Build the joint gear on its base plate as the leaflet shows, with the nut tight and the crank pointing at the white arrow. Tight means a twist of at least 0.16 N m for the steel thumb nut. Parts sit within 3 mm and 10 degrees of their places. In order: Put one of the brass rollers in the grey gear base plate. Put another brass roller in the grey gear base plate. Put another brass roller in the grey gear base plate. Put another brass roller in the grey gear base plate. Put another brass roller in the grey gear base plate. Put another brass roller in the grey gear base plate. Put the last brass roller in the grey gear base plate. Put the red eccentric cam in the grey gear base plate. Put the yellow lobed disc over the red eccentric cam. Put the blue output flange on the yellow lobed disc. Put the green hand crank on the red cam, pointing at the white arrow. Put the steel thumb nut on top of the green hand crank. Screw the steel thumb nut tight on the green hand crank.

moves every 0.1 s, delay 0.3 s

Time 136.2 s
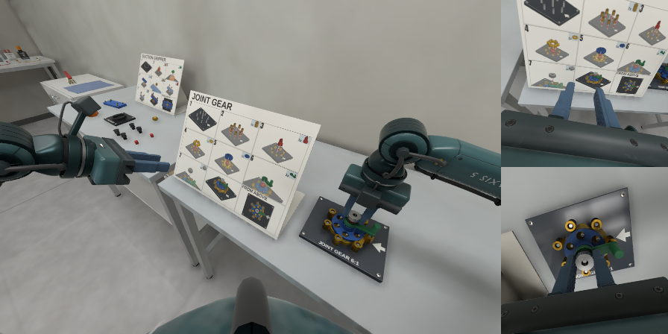C540 R566593314500600502571501430026e626549271 L452563331555557560574500432032e373564250

R500499499500551500500
R499499499500531501500
R500499499499511500500
R500499499500502500500
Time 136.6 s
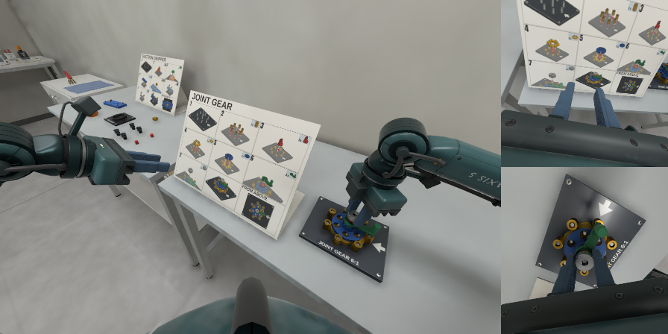C540 R566593314501600501496501400026e626550271 L452563331555557560574500432032e373564250

hold
hold
R499499500500476500515e501496500
R499499500500453500507
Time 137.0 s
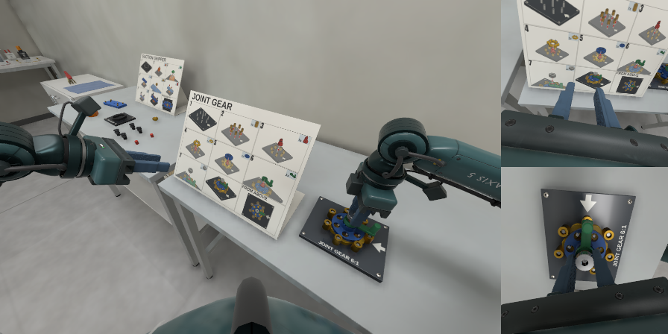C540 R566593314500600501468501405026e626551271 L452563331555557560574500432032e373564250

R500499500500445500500
R501500500500445500500
R500501500500446500500
R500501500500445500500
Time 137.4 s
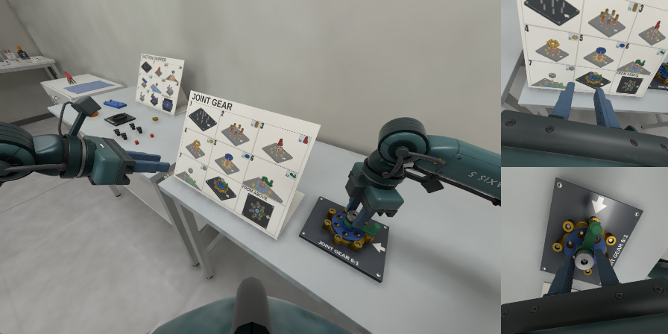C539 R565592314500600501502501400033e626550271 L452563331555557561574500432032e373564251

R500500500501445500500
R500500500501446500500
R500500500500445499500e501496500
R500500500500445499500
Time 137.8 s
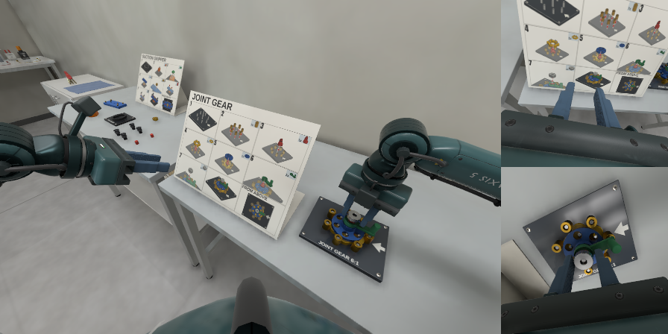C539 R565593314500600501576501436033e626550271 L452563331555557560574500432032e373564250

R500500500500445500500
R499500500500445500500
R499500500500445500500
R500500500500445500500
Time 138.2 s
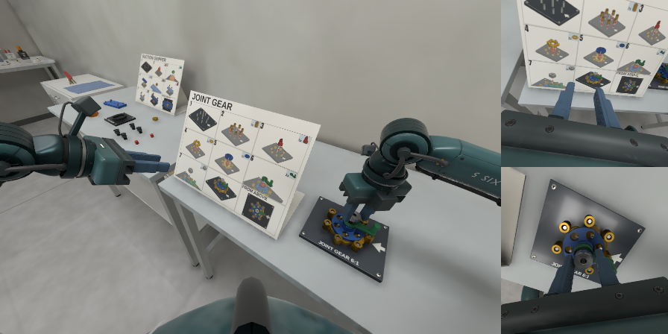C539 R566592314499600502599500514033e627549270 L452563331555557560574500432032e373564250

R500500500500446500500
R500500500501445500500
R500500500501445500500
R500500500500445500500e501495500
